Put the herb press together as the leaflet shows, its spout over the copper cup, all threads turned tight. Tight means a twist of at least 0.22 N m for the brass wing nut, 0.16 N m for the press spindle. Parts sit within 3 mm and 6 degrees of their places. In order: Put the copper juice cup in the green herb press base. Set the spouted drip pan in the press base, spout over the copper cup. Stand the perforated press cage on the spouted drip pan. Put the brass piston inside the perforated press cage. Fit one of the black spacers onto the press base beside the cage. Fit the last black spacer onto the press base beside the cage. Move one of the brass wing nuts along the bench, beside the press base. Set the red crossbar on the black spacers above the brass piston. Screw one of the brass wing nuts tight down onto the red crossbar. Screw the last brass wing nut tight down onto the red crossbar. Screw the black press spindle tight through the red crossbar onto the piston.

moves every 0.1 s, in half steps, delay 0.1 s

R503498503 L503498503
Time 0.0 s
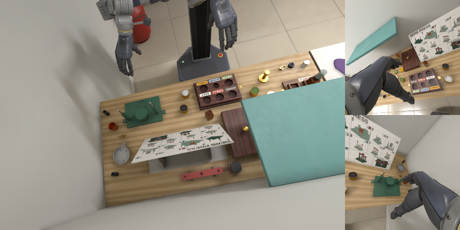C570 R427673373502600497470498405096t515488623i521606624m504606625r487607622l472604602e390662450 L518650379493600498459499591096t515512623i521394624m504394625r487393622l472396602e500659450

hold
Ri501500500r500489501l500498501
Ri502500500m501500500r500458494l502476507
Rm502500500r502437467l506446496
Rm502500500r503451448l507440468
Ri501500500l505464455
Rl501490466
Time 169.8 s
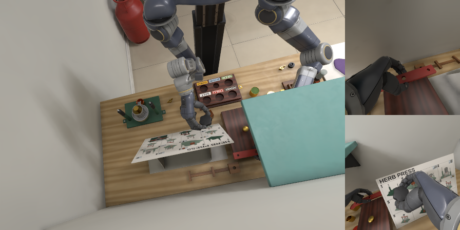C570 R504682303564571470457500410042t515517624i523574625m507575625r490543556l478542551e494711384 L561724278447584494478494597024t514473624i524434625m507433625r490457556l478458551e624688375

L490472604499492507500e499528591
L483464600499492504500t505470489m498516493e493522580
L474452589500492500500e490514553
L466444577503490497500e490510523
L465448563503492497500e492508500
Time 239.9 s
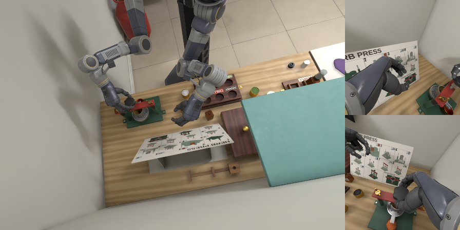C570 R416691332544590504509500400042t517518624i524574625m506575625r490543556l478542551e427686409 L473687312429571506508500600027t516474624i524432626m507432625r490460566l479461559e485706382

R500500506500532500500
R500500506500538500500
R500500506500538500500t500522495m500489497
R500500506500538500500
R502500504500538500500 L500498503
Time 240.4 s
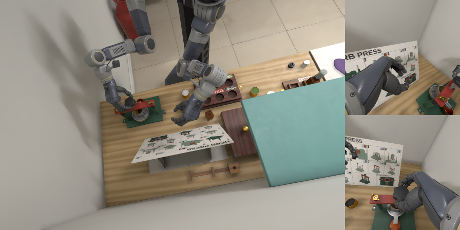C570 R416691332543590492483500401042t517518624i524574625m506575625r490543556l478542551e433691413 L473687313429571506508500600027t516474624i524432626m507432625r490460566l479461559e485706382

R500500506500538500500
R500500506500538500500
R502500504500538500500
R502500504500536500500
R502500504500536500500
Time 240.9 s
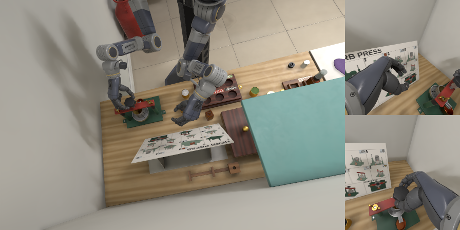C570 R416691332537590477448500414042t516518624i524574625m506575625r490543556l478542551e439696418 L473687313429571506508500600027t516474624i524432626m507432625r490460566l479461559e485706382

R502500504500538500500e526504510
R502500504500538500500
R502500504500538500500
R502500504500538500500
R502500504500536500500
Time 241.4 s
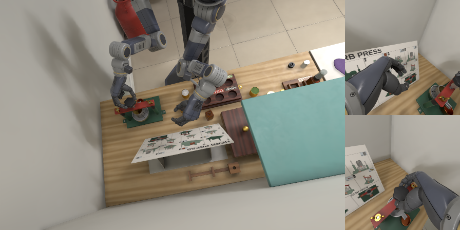C570 R416691332526590464419500441042t516518624i524574625m506575625r490543556l478542551e446697422 L473687312429571506508500600027t516474624i524432626m507432625r490460566l479461559e484706382

R500500503500536500500
R501498501500536500500
R500494503500522500500
R499492501
R499492501
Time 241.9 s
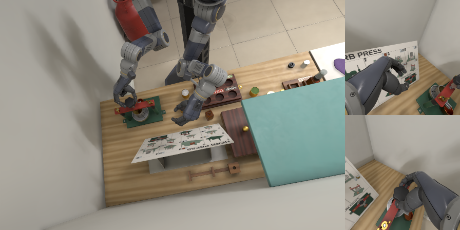C570 R416691332515590459406500465042t515518624i524574625m506575625r490543556l478542551e449695421 L473687312429571506508500600027t516474624i524432626m507432625r490460566l479461559e484706382

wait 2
R497496503t501511498i500495499m500494499
R496498502t501500500i501500500m500499500
R493498502t500499500i500502500m500502500
R489496501t500498500i499503500m500503500
R486498501t500498500i499505500m500505500
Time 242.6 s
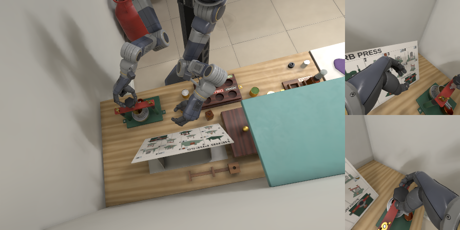C570 R415691332515590459406500465047t514513625i524575625m506576625r490543556l478542551e449695421 L473686313429571506508500600027t516474624i524432626m507432625r490460566l479461559e484706382

R484498497t500498500i500507500m500506500r500499502l500499501
R486498477500490503500t501501500m500504500r500498504l501498505
R486498455500480506500i500503500r500499503l500499504
R471498455500476506500t502509500m501500500r500499506l500499502
R453500469500476506500t501511500l500499504
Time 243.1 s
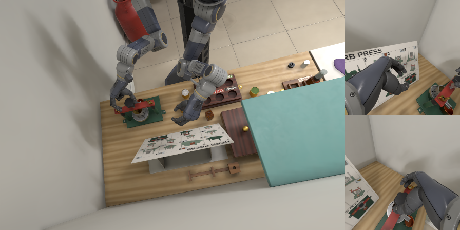C570 R413690326516590460409498458064t515503624i524582625m506582625r490541560l478540554e446693418 L473686313429571506508500600027t516474624i524432626m507432625r490460566l479461559e484706382

R443500498502476507500t497513500r500499505l501499504
R448500528502474507500t493511499r500500502l501500504
R479502548500474506500t491504499r500500502
R513502552500474506500t493499500e501524525
R539500537502474507500t498495501e510518522
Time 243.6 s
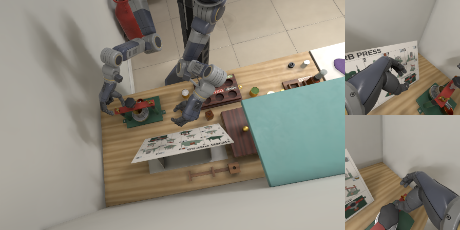C570 R403690328520592466423493437048t514519623i524582625m507582625r490540566l479539559e440695418 L472686313430571506508500600027t516474624i524432626m507432625r490460566l479461559e484706382

R555500517502474507500t501492501
R560500490502474507500t505489501
R555502466502474507500t509491501
R534504447500474506500t511498501
R506504439500476506500t509505501
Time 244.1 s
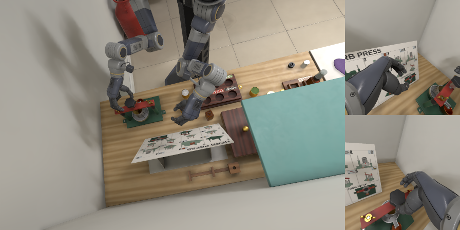C570 R416690328521594472442489419064t513503624i524582625m507582625r490540566l479539560e441695418 L473686313429571506508500600027t516474624i524432626m507432625r490460566l479461559e485706382

R476502449500478506500t504509501
R456498468500476506500t500509500
R449498500499476507500t496508500
R454500531499476507500t491504500
R480500552500476506500
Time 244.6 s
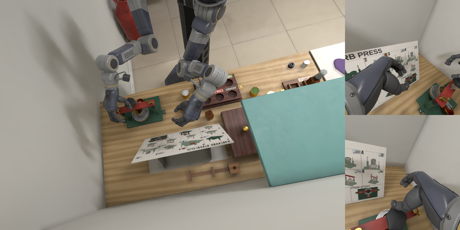C570 R410690318522595478460488409051t525516624i524582625m507582625r490540566l479539560e435690412 L473687312429571506508500600027t516474624i524432626m507432625r490460566l479461559e485706382

R510502557502474507500t490491501
R541504544502474507500t494485501
R559504524502474507500t499485501
R563504495503474505500t505488500
R556504470502474504500t508495500e510480482
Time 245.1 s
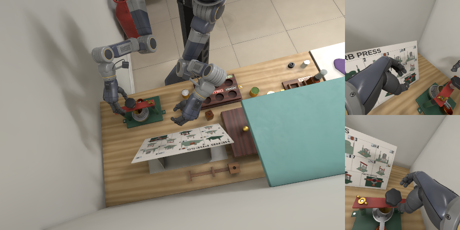C570 R415691330520597483486486402060t507507624i524582625m507582625r490540566l479539560e434694416 L472686313429571506508500600027t516474624i524432626m507432625r490460566l479461559e484706382

R536502451500474506500t508502501
R510502444500476506500t504507501
R478502453500478506500t499510500
R453500471499476507500t495512500
R445500505499476507500t490507500
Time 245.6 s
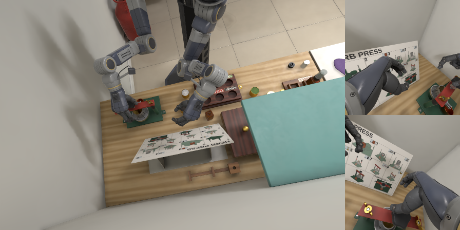C570 R420691318518598490510488401056t526511624i524582625m507582625r490540566l479539560e430685408 L473687312429570506508500600027t516474624i524432626m507432625r490460566l479461559e485706382

R455500538500474506500
R481504558502474507500t490493500
R509504562502474507500t495487501
R540502549502474507500t499487501
R557504529503474505500t504490501
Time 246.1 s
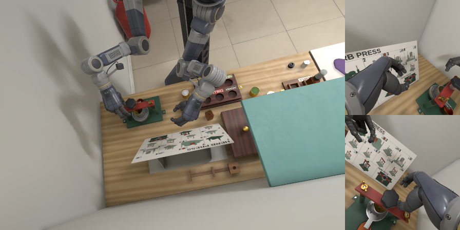C570 R413691326513599493531489406051t508516623i524582625m507582625r490540566l479539560e426687409 L472687313430571506508500600027t516474624i524432626m507432625r490460566l479461559e484706382

R561504501503476505500t507496501
R555506477503476505500t508502501
R536504457500476506500t507509501
R513504447500476506500t501514500
R479504457500476506500t495515500
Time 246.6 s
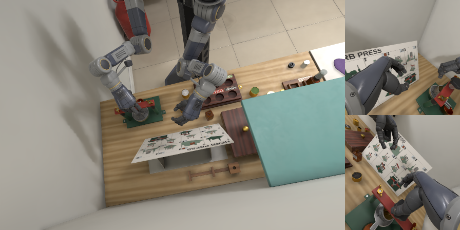C570 R427692324508600498555494417065t525502624i524582625m507582625r490540566l479539560e427681405 L473686313429571506508500600027t516474624i524432626m507432625r490460566l479461559e485706382

R451504477499474507500t490511500
R443504510499474507500t491502500
R453504541500474506500t490495500
R479504559502474507500t494489501
R502504564502478507500t499487501
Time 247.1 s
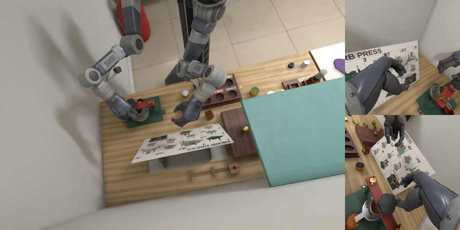C570 R417693323502600499574498432045t510522623i524582625m507582625r490540566l479539560e419677403 L472687312430571506508500600027t516474624i524432626m507432625r490460566l479461559e484706382

R504504549502486504500t505489501
R497504530t508494501
R492502512501500499500t506498501
R493502505t503502500
R496500504
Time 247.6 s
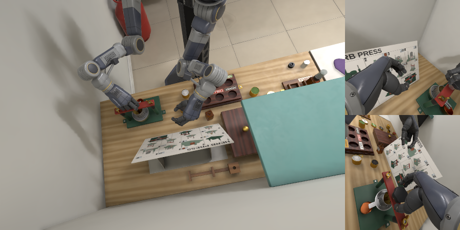C570 R417694332500600500579500439059t514508624i524582625m507582625r490540566l479539560e419681406 L473686313429571506508500600027t516474624i524432626m507432625r490460566l479461559e485706382

Rt500503500
hold
hold
hold
hold
R507498495e508492494
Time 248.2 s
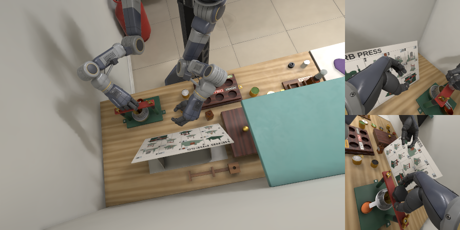C570 R416694332500600500579500439056t515511624i524582625m507582625r490540566l479539560e419681406 L473687313429571506508500600027t516474624i524432626m507432625r490460566l479461559e484706382

R516496491
R533496502
R545498513
R554500500t502506500
R550500477t501510500
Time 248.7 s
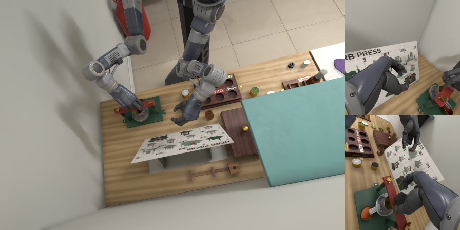C570 R425694332500600500579500439064t517503624i524582625m507582625r490540566l479539560e424682406 L472686313430571506508500600027t516474624i524432626m507432625r490460566l479461559e484706382

R530500454t498513500
R505500443t494513500
R470502452
R446502476t491501500
R442500507t494497500
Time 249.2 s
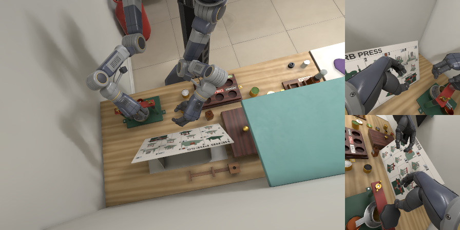C570 R424694320500600501579500439046t515522624i524582625m507582625r490540566l479539560e421672401 L473687312429571506508499600027t516474624i524432626m507432625r490460566l479461559e485706382

R449498533t495493500
R473500551t500490500
R498500557t503489501
R527502548t507492501
R547502531t510497501
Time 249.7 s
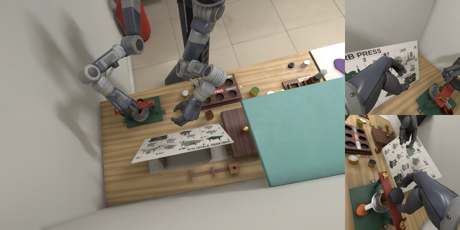C570 R419695331500600499579500439061t507506624i524582625m507582625r490540566l479539560e421681405 L472687313430571506508500600027t516474624i524432626m507432625r490460566l479461559e484706382

R554500505t510503501
R552500484t508508501
R545500489t503512500
R529500507t498513500
R487500529t497507500
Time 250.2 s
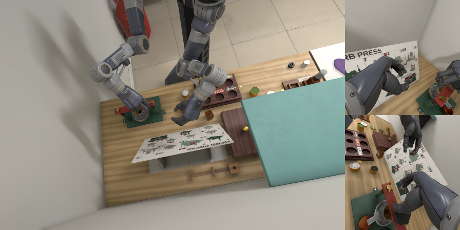C570 R431695331500600500579500439056t519511624i524582625m507582625r490540566l479539560e427683407 L473687312429571506508500600027t516474624i524432626m507432625r490460566l479461559e484706382

R446498540t497501500e485514511
R427500515t497498500
R433502485
R459502482
hold
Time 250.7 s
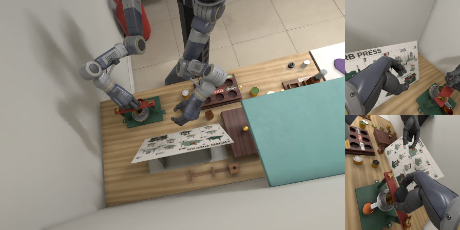C570 R416696332500600500579500439056t515512624i524582625m507582625r490540566l479539560e420681406 L472687313429571506508500600027t516474624i524432626m507432625r490460566l479461559e484706382

hold
hold
hold
hold
Rt500509500i500492500m500492500
